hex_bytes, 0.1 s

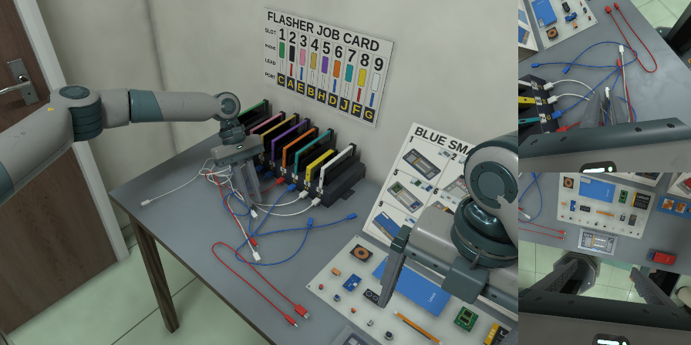R 222 468 249, 0 100 0, 77 0 -64, 128. L -25 709 739, 27 87 -42, -88 5 -47, 21. Base. Camera 756, -1 64 77, 100 1 0

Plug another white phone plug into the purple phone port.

7FF80580180080080000080680780D7DD7F5813D67800800800
